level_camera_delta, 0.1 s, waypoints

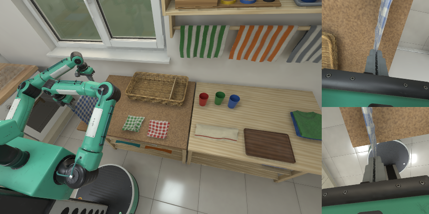R -692 758 594, 0 100 1, 97 0 -23, 2. L -626 758 850, 1 100 0, -97 1 24, 2. Base. Camera 1038, -9 80 59, 99 11 0

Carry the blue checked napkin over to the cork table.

R514506496499499500501 L514507496501500501501 B500500500
